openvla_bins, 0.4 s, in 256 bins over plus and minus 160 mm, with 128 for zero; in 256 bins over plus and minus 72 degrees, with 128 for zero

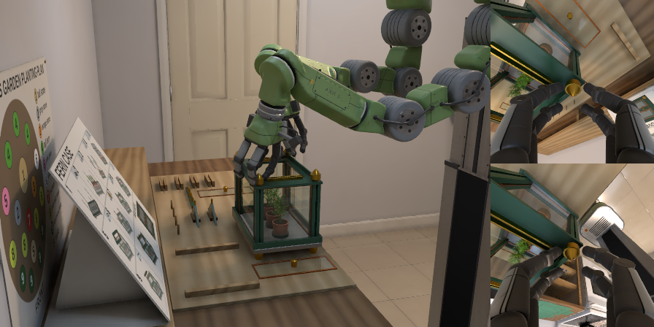R 131 -36 1343, 24 97 9, 60 -22 77, 31, tips 18 -23 147, 18 23 146, -18 23 147, -18 -24 146. L 19 26 1125, -23 87 43, -60 22 -77, 30, tips 19 24 146, 18 -22 146, -18 -23 146, -18 23 146. Base. Camera 550, -1 -96 -27

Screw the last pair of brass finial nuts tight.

128 128 128 128 128 128 18 128 138 126 128 115 125 128 115 125 128 140 125 128 128 128 128 128 128 10 128 124 127 128 137 127 128 133 127 128 123 127 128 128 128
